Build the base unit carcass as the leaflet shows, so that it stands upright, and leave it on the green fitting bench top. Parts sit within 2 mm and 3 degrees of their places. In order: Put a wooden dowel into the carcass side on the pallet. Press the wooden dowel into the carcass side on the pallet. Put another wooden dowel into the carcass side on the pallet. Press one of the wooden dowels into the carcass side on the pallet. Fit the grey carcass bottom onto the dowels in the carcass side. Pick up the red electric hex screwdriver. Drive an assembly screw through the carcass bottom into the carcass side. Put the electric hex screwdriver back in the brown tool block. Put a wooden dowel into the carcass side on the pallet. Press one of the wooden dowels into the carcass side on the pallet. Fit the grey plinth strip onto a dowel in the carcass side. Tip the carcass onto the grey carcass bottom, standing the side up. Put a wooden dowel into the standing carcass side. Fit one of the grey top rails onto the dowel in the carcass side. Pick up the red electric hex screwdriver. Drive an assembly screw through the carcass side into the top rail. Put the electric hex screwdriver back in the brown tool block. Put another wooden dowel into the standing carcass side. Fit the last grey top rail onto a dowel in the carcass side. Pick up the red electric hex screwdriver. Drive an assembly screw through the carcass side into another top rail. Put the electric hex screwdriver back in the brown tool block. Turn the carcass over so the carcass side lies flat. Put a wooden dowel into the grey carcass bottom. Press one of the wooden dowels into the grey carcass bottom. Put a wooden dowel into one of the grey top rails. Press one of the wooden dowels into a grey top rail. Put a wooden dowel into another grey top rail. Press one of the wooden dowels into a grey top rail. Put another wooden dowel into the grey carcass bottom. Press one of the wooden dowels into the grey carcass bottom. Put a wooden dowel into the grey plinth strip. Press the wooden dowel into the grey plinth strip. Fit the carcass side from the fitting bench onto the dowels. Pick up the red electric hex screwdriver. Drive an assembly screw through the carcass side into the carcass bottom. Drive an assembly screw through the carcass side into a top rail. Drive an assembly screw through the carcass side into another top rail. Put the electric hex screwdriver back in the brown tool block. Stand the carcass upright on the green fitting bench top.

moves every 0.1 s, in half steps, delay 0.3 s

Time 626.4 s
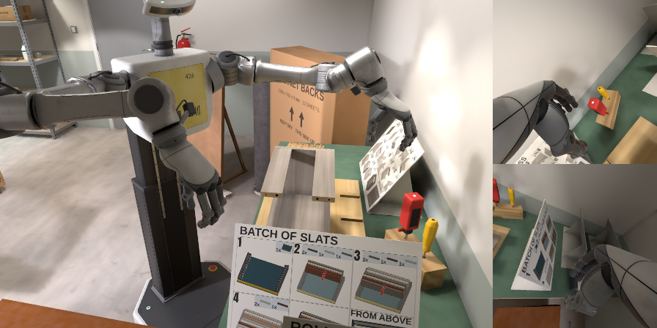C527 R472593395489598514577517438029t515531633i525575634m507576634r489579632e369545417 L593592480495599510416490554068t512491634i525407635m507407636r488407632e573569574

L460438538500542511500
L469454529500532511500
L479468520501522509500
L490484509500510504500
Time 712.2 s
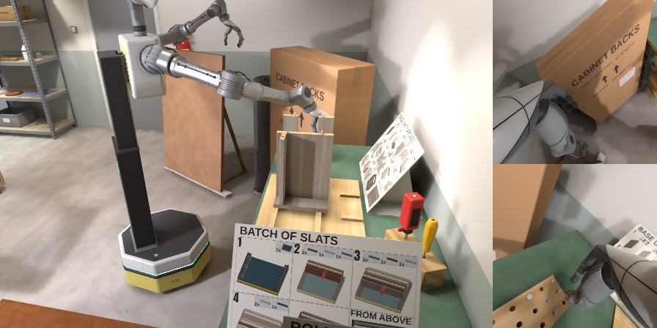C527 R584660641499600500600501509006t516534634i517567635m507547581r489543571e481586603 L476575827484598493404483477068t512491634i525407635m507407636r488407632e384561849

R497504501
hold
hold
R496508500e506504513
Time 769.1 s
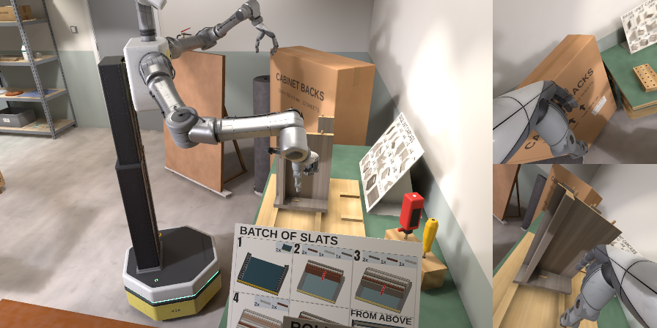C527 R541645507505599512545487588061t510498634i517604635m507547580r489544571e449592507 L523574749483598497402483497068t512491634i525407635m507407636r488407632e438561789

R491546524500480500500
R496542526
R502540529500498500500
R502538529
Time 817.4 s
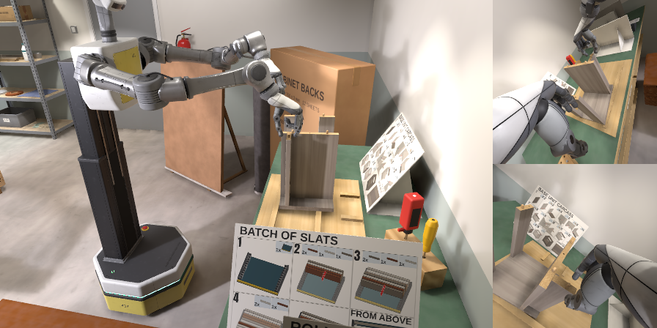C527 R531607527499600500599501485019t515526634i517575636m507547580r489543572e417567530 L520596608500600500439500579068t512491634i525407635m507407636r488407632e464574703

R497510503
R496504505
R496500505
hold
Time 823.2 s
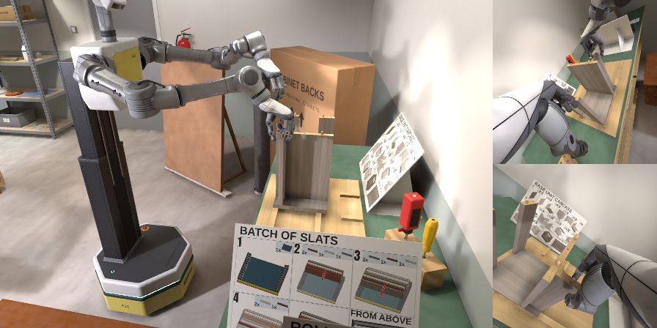C527 R525608529500600500598500479017t515528634i517574635m506547580r489544571e412569524 L520596608500600500439500579068t512491634i525407635m507407636r488407632e464574703

R498456506
R499474504
hold
hold
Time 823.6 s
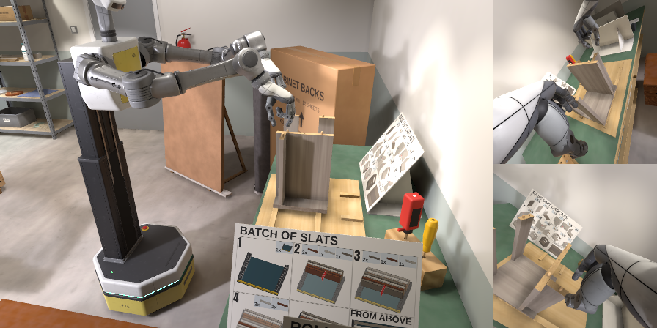C527 R525595529500600500598500479017t515528634i517574635m507547580r489544571e413562524 L520596608500600500439500579068t512491634i525407635m507407636r488407632e464574703

hold
hold
Rt499496501i500506501m500500504r500499501
Rt497485503i502518503m499505524r500498514
Rt495472501i505530501m498529546r499509540
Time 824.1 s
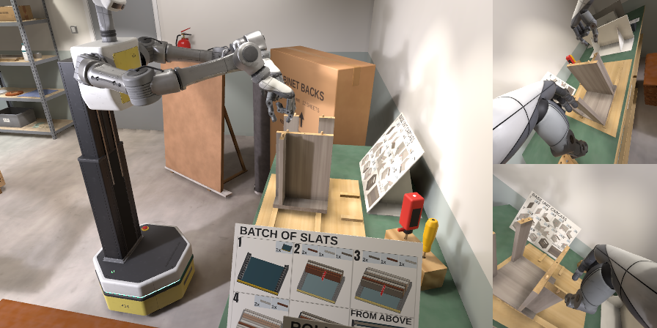C527 R525593529500600500598500479017t515528634i517574635m507547580r489544571e413561524 L520596608500600500439500579068t512491634i525407635m507407636r488407632e464574703

Rt495468498i505530498m498554548r497549557
Rt496477497i506520497m501554529r499568544
Rm502538509r501552519
Ri503503499m502518500r501528500
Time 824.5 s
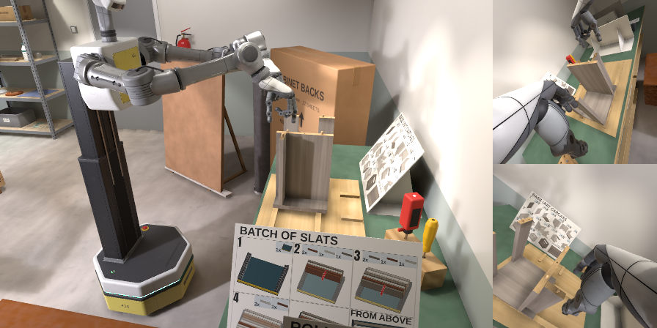C527 R525594529500600500598500479070t510502636i521603637m504573627r488553613e413561524 L520596608500600500439500579068t512491634i525407635m507407636r488407632e464574703

Rr501511498
R495496507497498501500t500503500i500499500m500498499r500501499 L495498507
R491494518489488502500t501506501i500498500m500492500r500493500 L487496529500496500500e501498526
R485492533477474500500t501509500i500496499m500489500r500489500 L476494557500492500500e499508551
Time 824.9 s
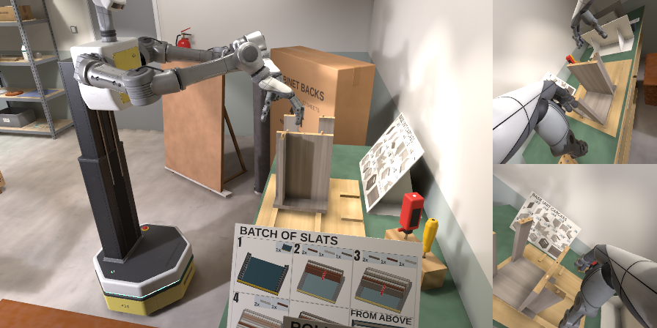C527 R525594529500600500598500479104t509491633i525610636m507612635r488610632e413561524 L520596608500600500439500579068t512491634i525407635m507407636r488407632e464574703

R479488548468462500500t502510500i501494498m500489500r500489500 L466492583500490500500e495516573
R474488556461456502500t502510500i500495498m500494500r500490500 L458492597499488502500e490516586
R473488558458454503500t501505500i500495499m500495500r500495500 L457492601499486502500e486514587
R474492556458454503500t501505500i500495500m500495500r500497500 L458494602501484503500e481510587
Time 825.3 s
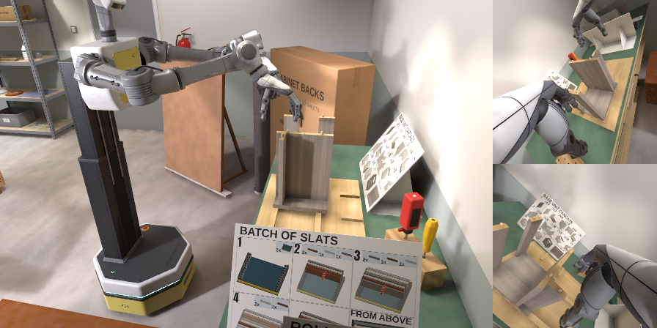C527 R523593534501599484600499497085t510500634i525602636m506601635r489600631e411560523 L515596619501600500435500576068t512491634i525407635m507407636r488407632e464576715

R475494555458454503500t500501500i500498500m500499500 L458494602501484503500
R475494555458454503500t501512500i500493500m500497500 L457494599501486503500
R472492556458452503500t500501500i500498500m500499500 L457494601501486503500
R471492553457454505500t500508500i500494500m500497500 L457492601501486503500
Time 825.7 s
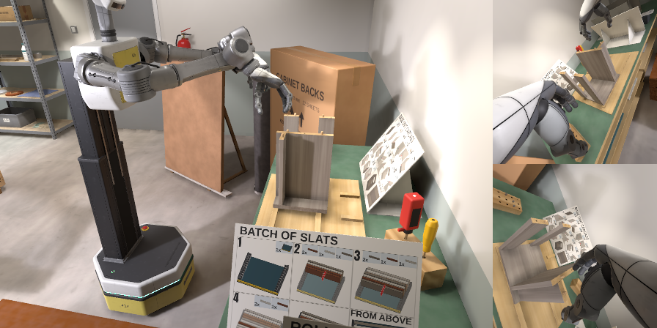C527 R518590545511588455595505531073t511507634i525596635m506595635r489595631e410558521 L506594641501600499426501568068t512491634i525407635m507407636r488407632e459578736

R471492553457454505500t499496500i500501500m500500501 L457492601502486501500
R471494553460454504500 L457492599501486503500
R470494550458456503500i500502500m500501500 L457492599501486503500
R470494549456456502500 L457492599501486503500
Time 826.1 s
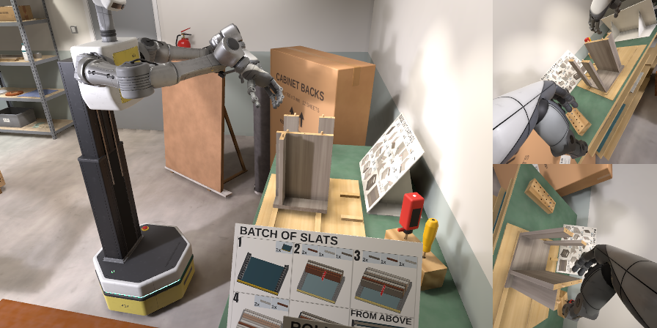C527 R513588556529570435578522559064t512513634i525592635m506593635r489594631e409555521 L497593662501600499420502559068t512491634i525407635m507407636r488407632e450578756

R470494549458456503500 L459494596501486503500
R471494547458456503500 L462494586501486503500
R471494547456456502500e505476508 L471494564502490501500
R469496546456454502500 L480496541502494501500
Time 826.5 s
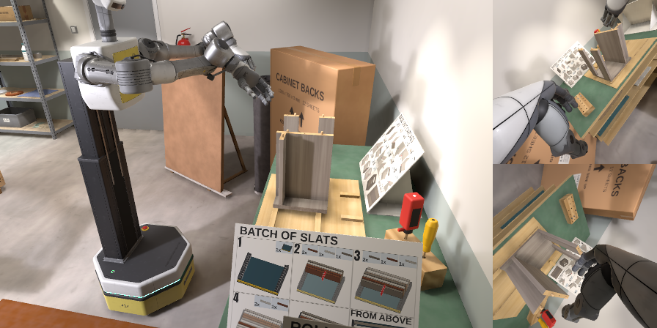C527 R507586567553548429554545571069t512509634i525594635m506594635r489594631e409552521 L488592684501600499414501550068t512491634i525407635m507407636r488407632e436575775

R471494542458456503500 L490496520
R473494543458456503500
R473494543457456500500
R471492542457454500500
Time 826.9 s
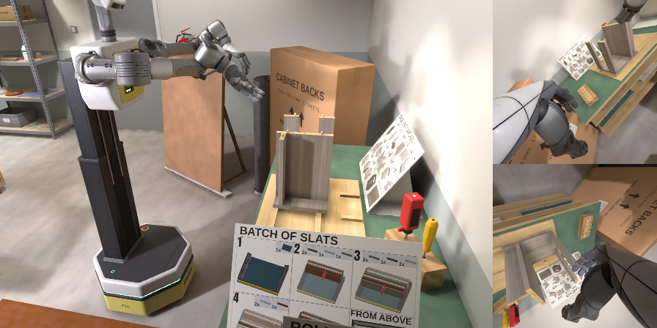C527 R502584578576525440529570566069t512509634i525594635m506594635r489594631e409547522 L484591694501600499411501546068t512491634i525407635m507407636r488407632e427571783

R470490544457454500500
R470490544458454499500
R471490542458456499500
R473490541458456499500
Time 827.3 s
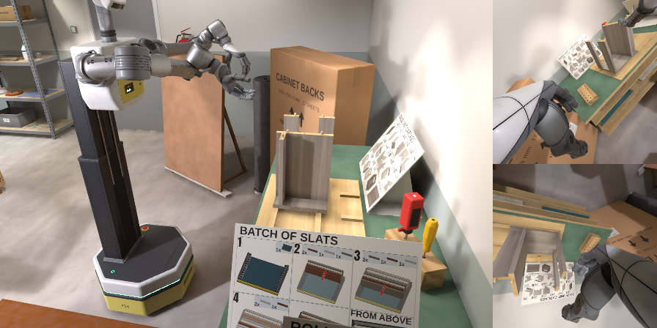C527 R497582589593509464509589545069t512509634i525594635m506594635r489594631e409542523 L484591694500600500411500546068t512491634i525407635m507407636r488407632e427571783

R476492540460456497500
R477492538465458497500
R480492529471468497500
R486492518481480499500 L496498499
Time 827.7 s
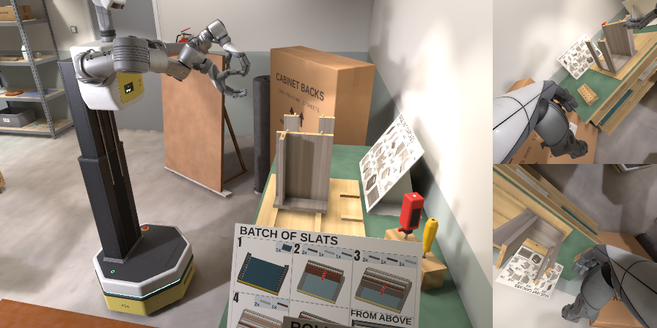C527 R492580600600500496500599516069t512509634i525594635m506594635r489594631e408537524 L484591694500600500411500546068t512491634i525407635m507407636r488407632e427571783

R493496508492490499500
R497498503498496499500
hold
hold
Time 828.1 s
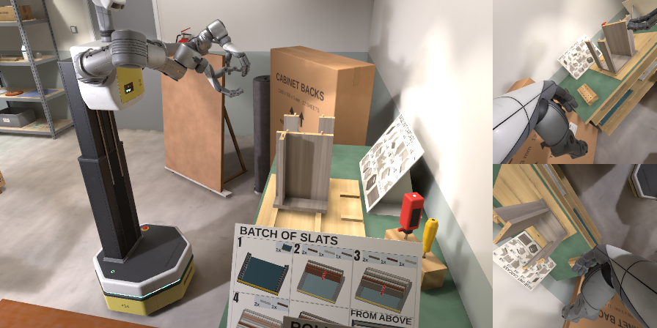C527 R489579606599500514500600500069t512509634i525594635m506594635r489594631e408534524 L484591694500600500411500546068t512491634i525407635m507407636r488407632e427571783

hold
hold
R495498496 L495498496
R497498492
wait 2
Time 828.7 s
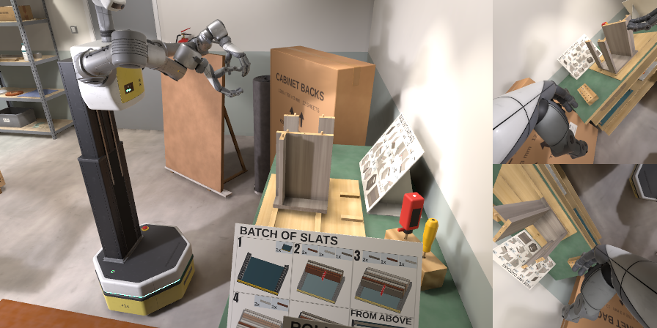C527 R489579606599500514500600500069t512509634i525594635m506594635r489594631e407534524 L484591694500600500411500546068t512491634i525407635m507407636r488407632e427571783

hold
hold
B495505500
B485514499
B475524498
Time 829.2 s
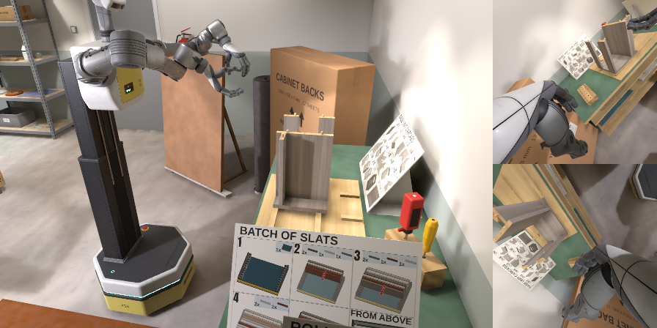C527 R489579605599500514500600500069t512509634i525594635m506594635r489594631e407534524 L484591694500600500411500546068t512491634i525407635m507407636r488407632e427571783

B467532499
L490496513 B463537499
B464537498
B469531498
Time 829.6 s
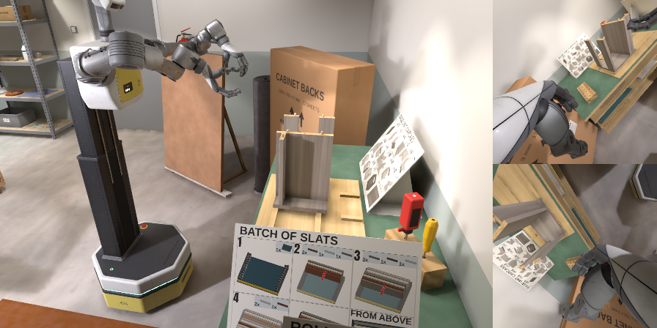C527 R483580612599500514500600501069t512509634i525594635m506594635r489594631e399533535 L478591701500600500411500546068t512491634i525407635m507407636r488407632e419570795

B477522499
B489511500
L501498486502500501500
hold
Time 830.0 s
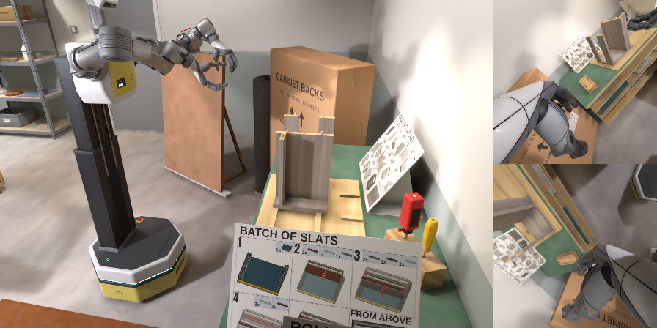C527 R471579632599500513500600500069t512509634i525594635m506594635r489594631e388534551 L466591721501600499411501546068t512491634i525407635m507407636r488407632e411571809

hold
hold
hold
hold
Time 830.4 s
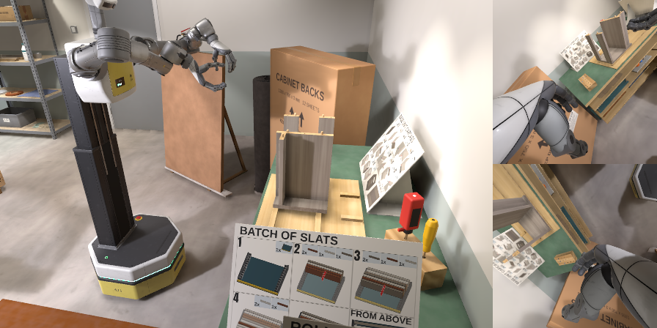C527 R471580631599500513500600501069t512509634i525594635m506594635r489594631e387534552 L467591720500600500411500546068t512491634i525407635m507407636r488407632e410571810

hold
hold
hold
hold
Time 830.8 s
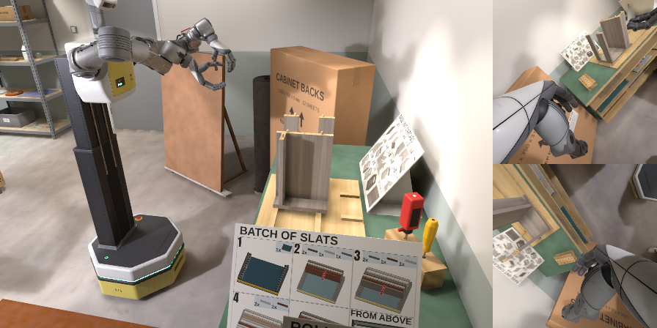C527 R470579633599500513500600500069t512509634i525594635m506594635r489594631e387534552 L465591722500600500411500546068t512491634i525407635m507407636r488407632e410571811

R495498502 L495500502
R495504502e502508501 L496504500e503510497
R496512499e502516501 L496512499e506518496
R499520497e500524500 L499518497e504524495
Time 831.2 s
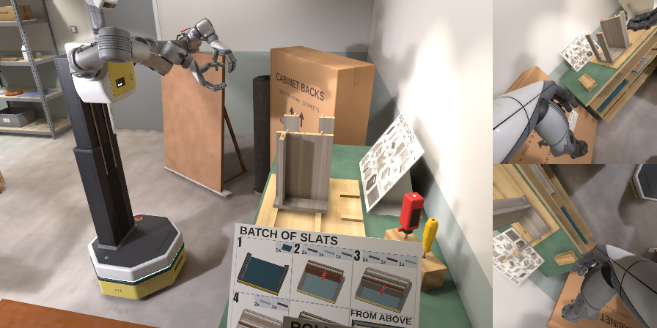C527 R470579632599500513500600500069t512509634i525594635m506594635r489594631e388534552 L466591721500600500411500546068t512491634i525407635m507407636r488407632e410571811

R499526497e502530501 L499524497e503530497
R496532499e502534501 L496530499e503536497
R496536499e502538501 L496536500e503540497
R496542499e502546501 L496542500e503544497
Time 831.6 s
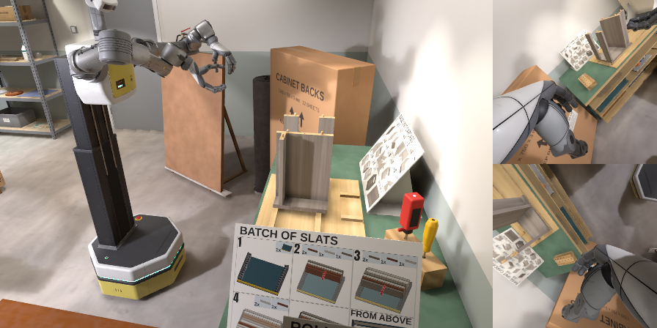C527 R470583632599500513500600500069t512509634i525594635m506594635r489594631e388538552 L466595721500600500411500546068t512491634i525407635m507407636r488407632e410575811

R496546499e504550501 L496548499e503548497
R498544499e504546501 L499544497e503548497
R498540499e504544501 L498540499e503544497
R496538499e502542501 L496536499e503542497
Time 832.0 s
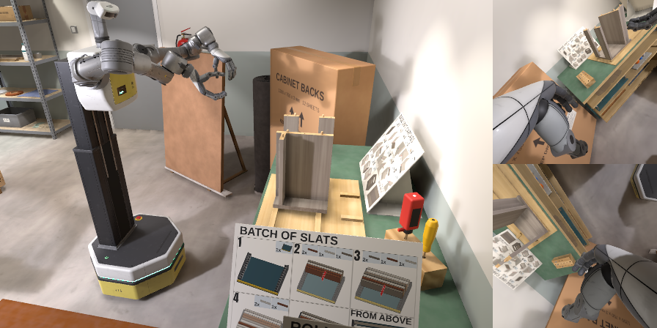C527 R470592632599500513500600500069t512509634i525594635m506594635r489594631e388548552 L466604721500600500411500546068t512491634i525407635m507407636r488407632e410585811

R496536499e502540501 L496536499e503540497
R496534499e502538501 L496534499e503538497
R496534499e502536501 L498532499e503538497
R498530499e501534503 L498528499e503536497
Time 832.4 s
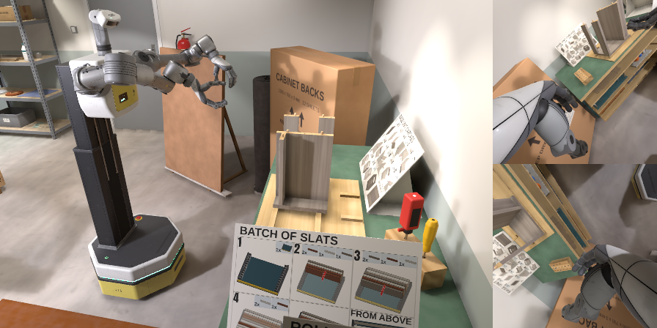C527 R470602632599500513500600500069t512509634i525594635m506594635r489594631e388557552 L466613721500600500411500546068t512491634i525407635m507407636r488407632e410593811

R498534499e502538501 L498534499e503538497
R496532499e502538501 L496534499e503538497
R496528499e500534500 L496528499e503534497
R496532499e501534503 L496530499e503536497
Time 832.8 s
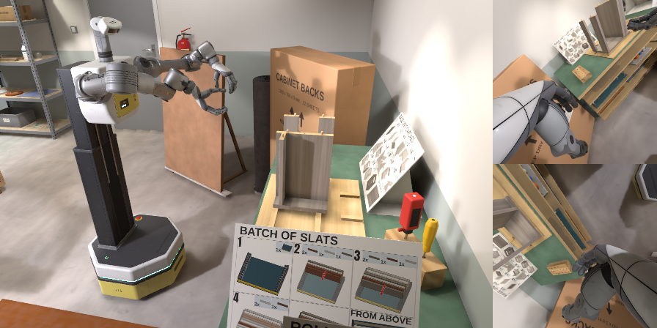C527 R470609632599500513500600500069t512509634i525594635m506594635r489594631e388565552 L466621721500600500411500546068t512491634i525407635m507407636r488407632e410601811

R496536499e501538503 L498534499e503540497
R498540499e502542501 L498540499e503544497
R498538499e502542501 L498540499e503544497
R498536499e502542501 L496536499e503542497
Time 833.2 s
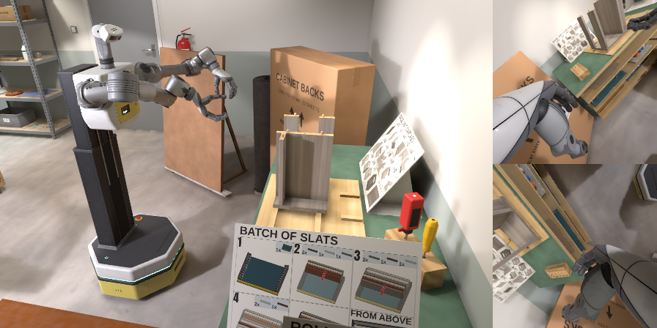C527 R470617632599500513500600500069t512509634i525594635m506594635r489594631e388572552 L466629721500600500411500546068t512491634i525407635m507407636r488407632e410609811

R496536499e502540501 L496534499e503540497
R496534499e502538501 L498532499e503538497
R496530499e502534501 L498530499e504536500
R498530499e499534502 L496530499e503534497
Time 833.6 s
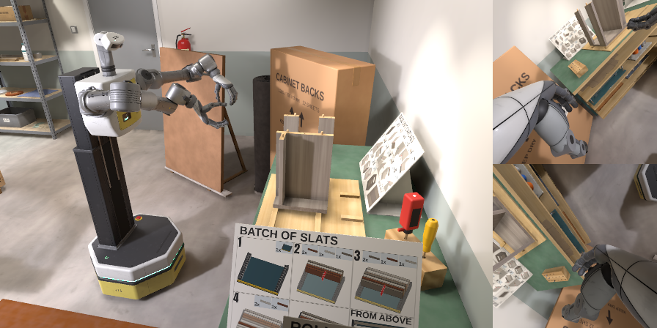C527 R470626632599500513500600500069t512509634i525594635m506594635r489594631e388581552 L466638721500600500411500546068t512491634i525407635m507407636r488407632e410618811

R498536499e502540501 L496536499e503540497
R498538499e502542501 L498538499e503542497
R498538499e502540501 L498536499e503542497
R496536499e502540501 L498536499e503542497
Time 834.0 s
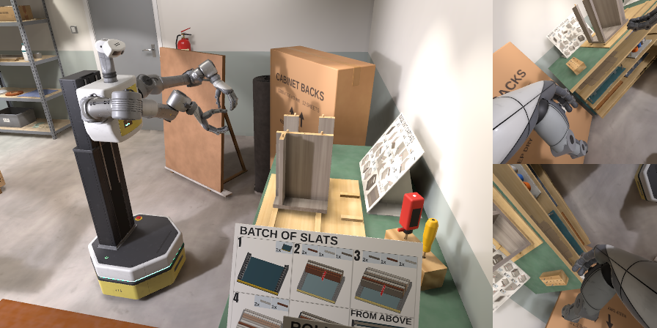C527 R470633632599500513500600500069t512509634i525594635m506594635r489594631e388589552 L466645721500600500411500546068t512491634i525407635m507407636r488407632e410625811

R496532499e500536500 L496532499e503538497
R496536499e502538501 L496536499e503538499
R498534499e502538501 L498532499e503538497
R498532499e502536501 L498532499e503538497
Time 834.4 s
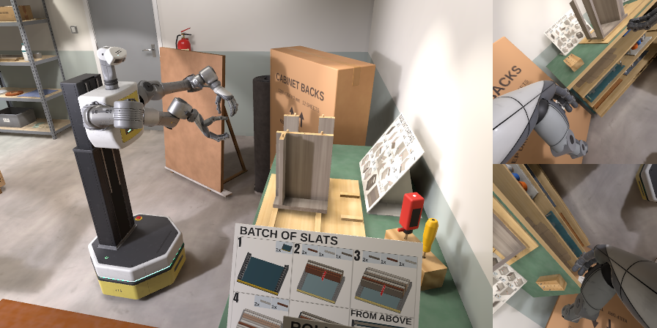C527 R470642632599500513500600500069t512509634i525594635m506594635r489594631e388597552 L466654721500600500411500546068t512491634i525407635m507407636r488407632e410634811

R498532499e502536501 L498532499e503536497
R496532499e502536501 L498532499e503536499
R496532499e502536501 L498532499e503536499
R498532499e502534501 L496530499e503536497
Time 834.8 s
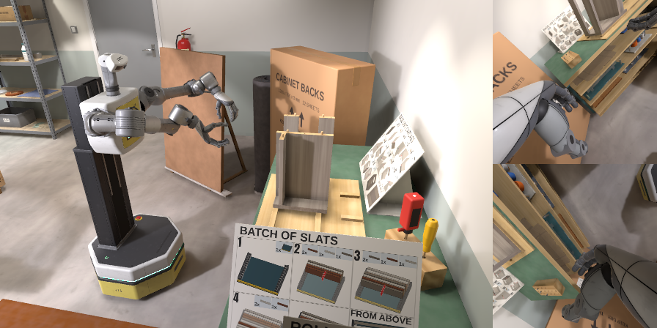C527 R470650632599500513500600500069t512509634i525594635m506594635r489594631e388605552 L466662721500600500411500546068t512491634i525407635m507407636r488407632e410642811

R498530499e501534503 L496530499e503534497
R498532499e500536500 L498532499e503536497
R498536499e500540500 L498534499e503540497
R498538499e502542501 L498538499e503544497
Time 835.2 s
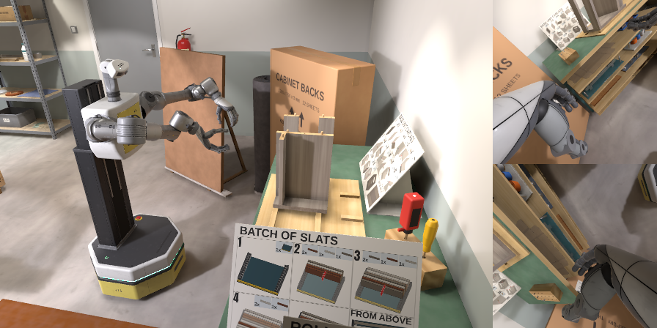C527 R470657632599500513500600500069t512509634i525594635m506594635r489594631e388612552 L466669721500600500411500546068t512491634i525407635m507407636r488407632e410649811

R496536499e502540501 L498538499e503542499
R496534499e500538500 L498534499e503538499
R498536499e500540500 L496534499e503540497
R498536499e500540500 L496534499e503542497
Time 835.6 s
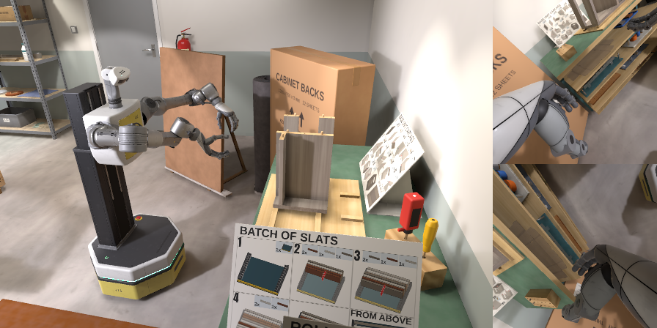C527 R470666632599500513500600500069t512509634i525594635m506594635r489594631e388621552 L466677721500600500411500546068t512491634i525407635m507407636r488407632e410658811

R498532499e499536502 L498532499e503540497
R498526499e499532502 L498526499e503534497
R498518499e500524500 L498518499e503526497
R496512499e500516500 L498512499e502516494
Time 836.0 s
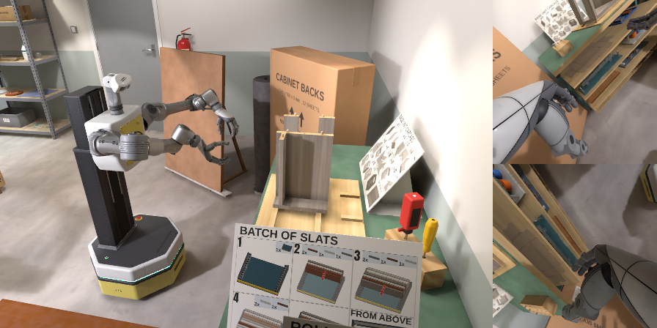C527 R470674632599500513500600500069t512509634i525594635m506594635r489594631e388629552 L466685721500600500411500546068t512491634i525407635m507407636r488407632e410666811

Le503512497
R498502499
hold
hold
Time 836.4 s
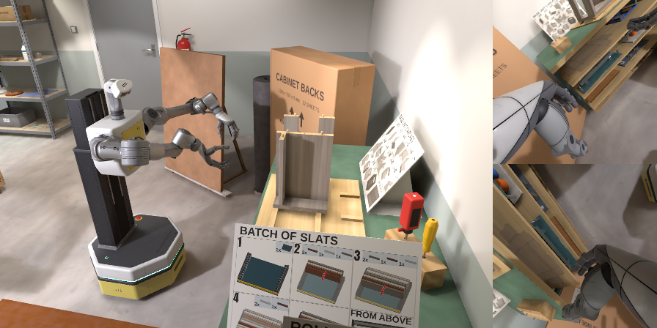C527 R470678632599500513500600500069t512509634i525594635m506594635r489594631e387632552 L466690721500600500411500546068t512491634i525407635m507407636r488407632e410670810

hold
L498502499
R498506499 L498506499
R498512499e502516501 L496510499e503514499
R498518499e500522500 L496518499e503522497
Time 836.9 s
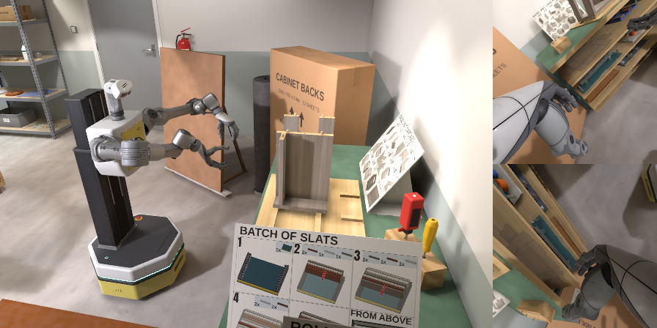C527 R470678632599500513500600500069t512509634i525594635m506594635r489594631e388632552 L466690721500600500411500546068t512491634i525407635m507407636r488407632e410670810

R498524499e500528500 L498524499e503528497
R498530499e500534500 L498528499e503534497
R496536499e500540500 L498534499e503540497
R496542499e500546500 L498542499e503546499
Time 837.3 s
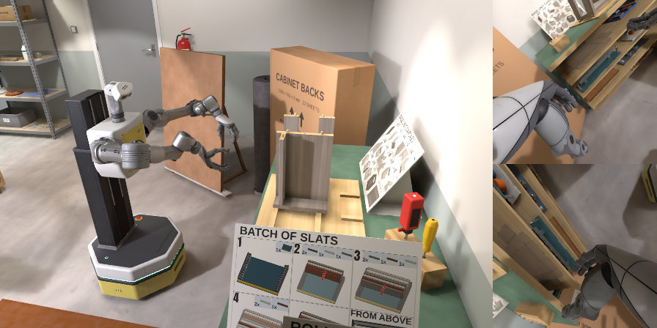C527 R470682632599500513500600500069t512509634i525594635m506594635r489594631e388637552 L466694721500600500411500546068t512491634i525407635m507407636r488407632e410674810

R498546499e503550499 L498546499e501550498
R498552499e504552500 L498552499e501552498
R498548499e504548500 L498548499e501548498
R498540499e502542501 L498540499e501542498
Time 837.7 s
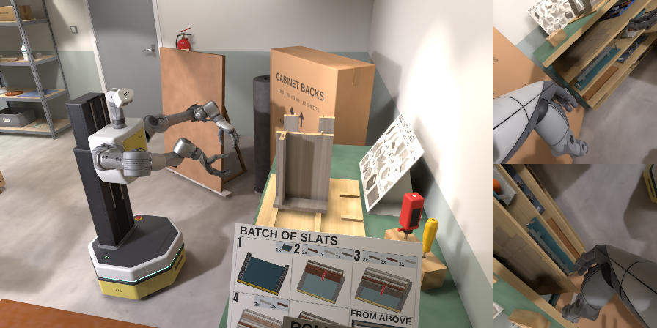C527 R470692632599500513500600500069t512509634i525594635m506594635r489594631e388646552 L465704721500600500411500546068t512491634i525407635m507407636r488407632e410683810

R498536499e502542501 L498536499e503540499
R498538499e502542501 L498538499e503542499
R498536499e500540500 L498536499e503540497
R498540499e502544501 L498540499e503544499
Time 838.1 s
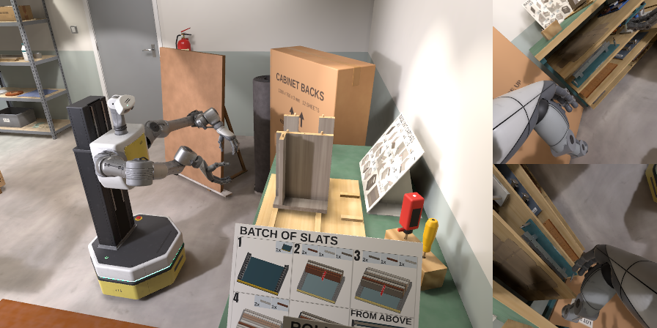C527 R470702632599500513500600500069t512509634i525594635m506594635r489594631e388656552 L466714721500600500411500546068t512491634i525407635m507407636r488407632e410693811

R498540499e502542501 L498538499e503544499
R498538499e500540500 L498536499e503542497
R498538499e500542500 L498538499e503544499
R498540499e502546501 L498540499e503546499
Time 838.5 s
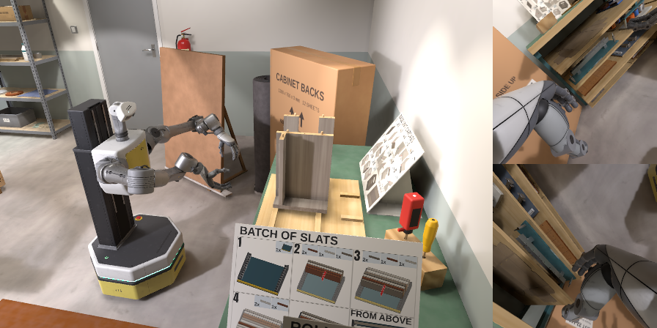C527 R470711632599500513500600500069t512509634i525594635m506594635r489594631e388665552 L466723721500600500411500546068t512491634i525407635m507407636r488407632e410702811

R498540499e502544501 L498540499e503544499
R498542499e502544501 L498540499e501544498
R498540499e502544501 L498540499e501544498
R498538499e502542501 L498538499e503542499
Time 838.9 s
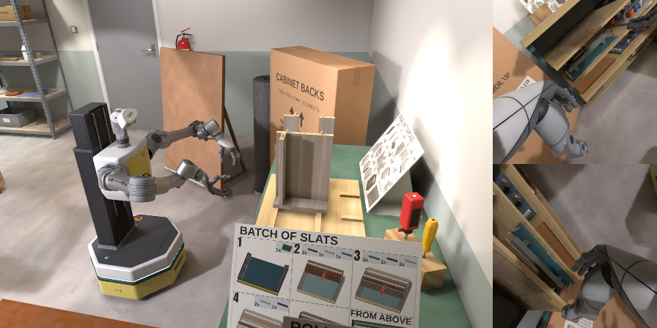C527 R470720632599500513500600500069t512509634i525594635m506594635r489594631e388674552 L466732721500600500411500546068t512491634i525407635m507407636r488407632e410711811

R498538499e500540500 L498536499e503540499
R498540499e500544500 L498540499e503544499
R498540499e500544500 L498540499e503546499
R498540499e500544500 L498540499e503546499
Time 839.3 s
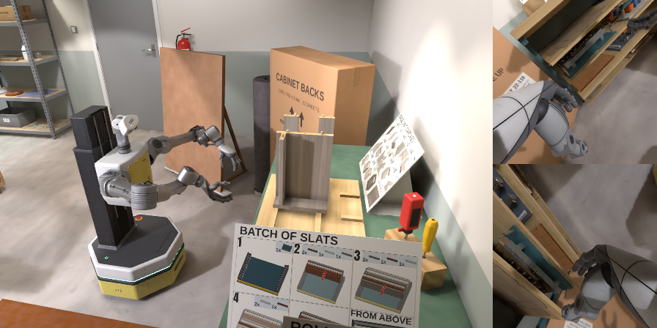C527 R470729632599500513500600500069t512509634i525594635m506594635r489594631e388683552 L465741721500600500411500546068t512491634i525407635m507407636r488407632e410720811

R498542499e502546501 L498542499e503546499
R498544499e502546501 L498544499e501546498
R498544499e502546501 L500542500e501546498
R498538499e500542500 L500538500e503544499
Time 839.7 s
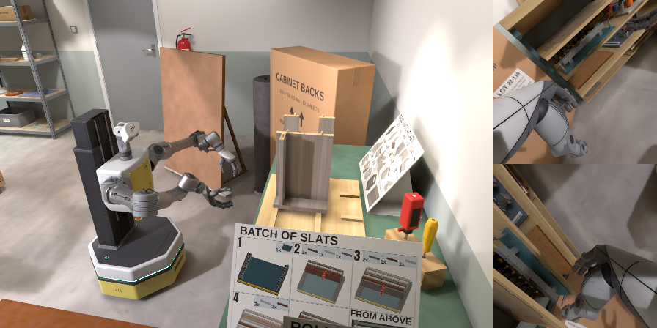C527 R470739632599500513500600500069t512509634i525594635m506594635r489594631e388693552 L465751721500600500411500546068t512491634i525407635m507407636r488407632e410730811

R498540499e502546501 L498540499e503546499
R498538499e502544501 L498538499e503544499
R500538500e502540501 L498538499e503542499
R500538500e502540501 L498538499e503540499
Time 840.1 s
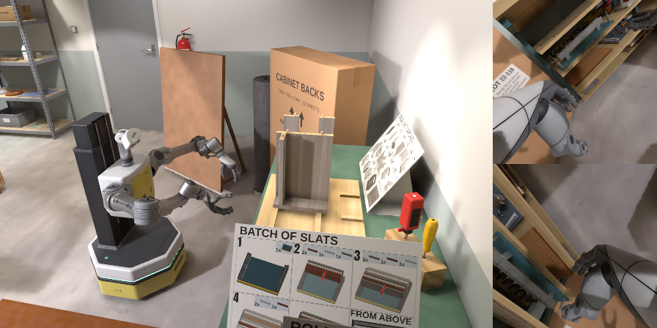C527 R470748632599500513500600500069t512509634i525594635m506594635r489594631e388703552 L465760721500600500411500546068t512491634i525407635m507407636r488407632e410739811

R498540499e502542501 L498540499e501542498
R498534499e500540500 L498534499e503540499
R498538499e500542500 L498536499e503542499
R498542499e502546501 L500542500e501544498
